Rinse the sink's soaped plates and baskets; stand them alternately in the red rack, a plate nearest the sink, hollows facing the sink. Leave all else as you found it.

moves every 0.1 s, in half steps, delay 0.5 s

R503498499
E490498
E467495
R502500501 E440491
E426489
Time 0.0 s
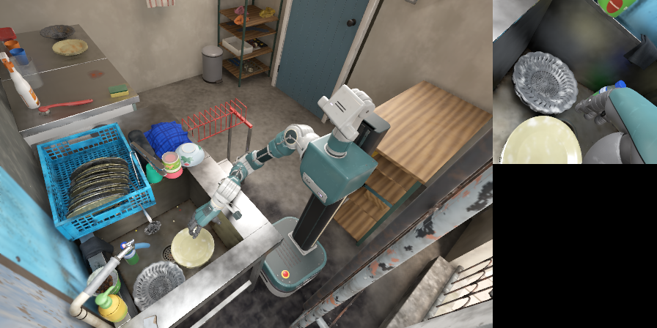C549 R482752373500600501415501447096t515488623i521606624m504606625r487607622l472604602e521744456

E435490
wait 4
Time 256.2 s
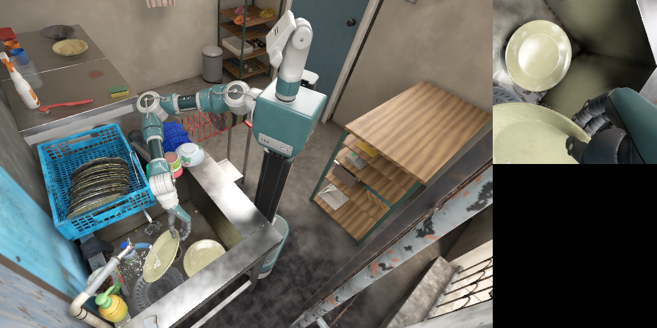C549 R453735356478568430579555528000t517554620i521569625m504565624r487563621l472567609e425662454

R499498468e501502468
R499498472
R499498480
hold
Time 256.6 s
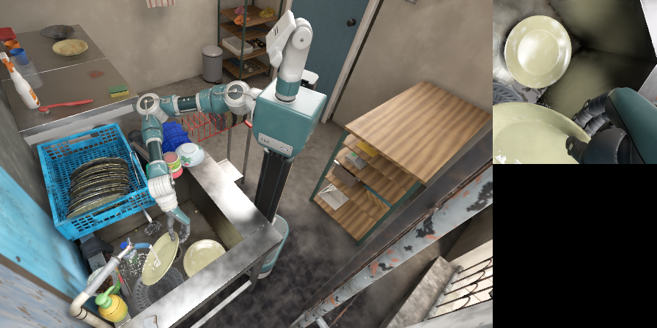C549 R452736353478568430579554528000t517554620i521569625m504565624r487563621l472567609e425663452

R502498502
R504498516
R507498526500500498500
R509488536500504492500
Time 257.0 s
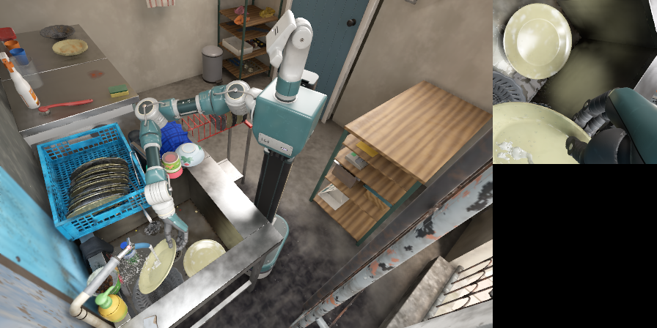C549 R451735346478568430579554528000t517554620i521569625m504565624r487563621l472567609e426664446

R509476544498508482500
R509464550497514468500
R509454552495518460500
R509452550495520456500
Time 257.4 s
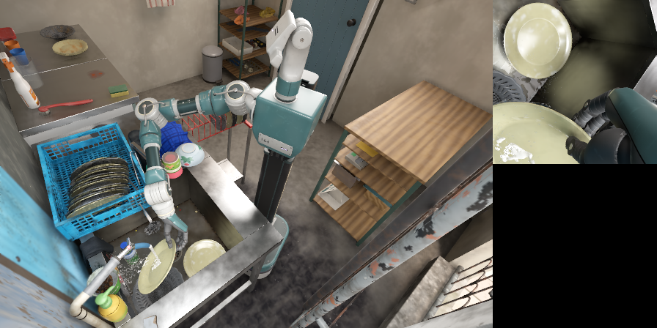C549 R451735346478568430579554528000t517554620i521569625m504565624r487563621l472567609e426664446

R507454546495520454500
R505458540493520456500
R505460534491522458500
R505464528491522462500t502517490i499487496m500496499
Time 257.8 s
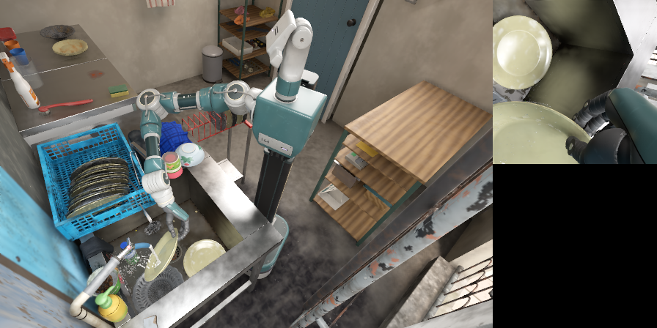C549 R453730356484570431589540521000t517554620i521569625m504565624r487563621l472567609e425660455

R503466520491520462500
R500468512489520464500
R500470506487520466500
R502472502485520468500
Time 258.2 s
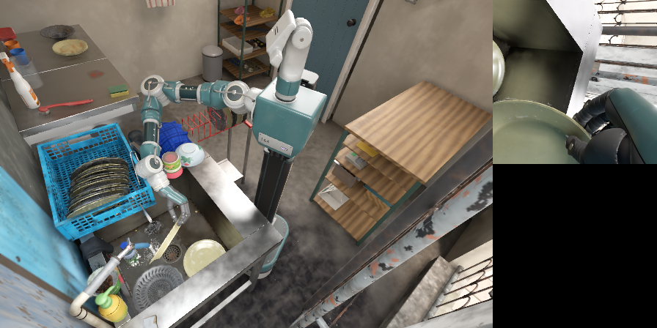C549 R454722364495571429599514508000t517554620i521569625m504565624r487563621l472567609e426654469

R502474496483520468500
R502476490481522470500
R502478484479522471500t501515491i500486496m501495498
R501480480479522471500
